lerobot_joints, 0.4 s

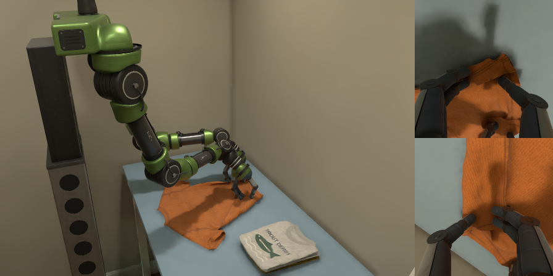R joints -30 15 74 -51 -77 -98, 575 -68 827, 14 -15 -98, -69 69 -20, 27, tips 0 -23 145, 12 22 146, -12 22 147. L joints -12 13 79 14 -54 158, 598 86 822, 0 0 -100, 86 -50 0, 49, tips 0 33 145, 12 -33 146, -12 -33 147. Torso joints 688. Base. Camera -43 -1291 1693, 31 86 -39, 93 -35 -3
{"right_j1.pos": -29.7, "right_j2.pos": 14.9, "right_j3.pos": 73.8, "right_j4.pos": -51.1, "right_j5.pos": -77.4, "right_j6.pos": -98.5, "right_grip.pos": 22, "right_thumb_x.pos": 0.0, "right_thumb_y.pos": -22.6, "right_thumb_z.pos": 145.2, "right_index_x.pos": 11.5, "right_index_y.pos": 21.8, "right_index_z.pos": 146.3, "right_middle_x.pos": -11.5, "right_middle_y.pos": 22.0, "right_middle_z.pos": 146.5, "left_j1.pos": -12.4, "left_j2.pos": 13.1, "left_j3.pos": 78.7, "left_j4.pos": 14.0, "left_j5.pos": -53.9, "left_j6.pos": 157.8, "left_grip.pos": 39, "left_thumb_x.pos": 0.0, "left_thumb_y.pos": 33.5, "left_thumb_z.pos": 145.3, "left_index_x.pos": 11.5, "left_index_y.pos": -32.8, "left_index_z.pos": 146.5, "left_middle_x.pos": -11.5, "left_middle_y.pos": -32.7, "left_middle_z.pos": 146.7, "t1.pos": 687.7, "forward.pos": 0.0, "left.pos": 0.0, "turn_left.pos": 0.0}

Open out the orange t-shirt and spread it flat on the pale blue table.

{"right_j1.pos": -27.8, "right_j2.pos": 15.0, "right_j3.pos": 73.6, "right_j4.pos": -50.9, "right_j5.pos": -75.8, "right_j6.pos": -99.5, "right_grip.pos": 22, "right_thumb_x.pos": 0.0, "right_thumb_y.pos": -22.9, "right_thumb_z.pos": 145.2, "right_index_x.pos": 11.5, "right_index_y.pos": 22.4, "right_index_z.pos": 146.5, "right_middle_x.pos": -11.5, "right_middle_y.pos": 21.7, "right_middle_z.pos": 146.2, "left_j1.pos": -11.5, "left_j2.pos": 13.0, "left_j3.pos": 78.9, "left_j4.pos": 14.7, "left_j5.pos": -54.2, "left_j6.pos": 156.7, "left_grip.pos": 40, "left_thumb_x.pos": 0.0, "left_thumb_y.pos": 34.0, "left_thumb_z.pos": 145.3, "left_index_x.pos": 11.5, "left_index_y.pos": -32.5, "left_index_z.pos": 146.5, "left_middle_x.pos": -11.5, "left_middle_y.pos": -33.0, "left_middle_z.pos": 146.7, "t1.pos": 687.6, "forward.pos": 0.0, "left.pos": 0.0, "turn_left.pos": 0.0}
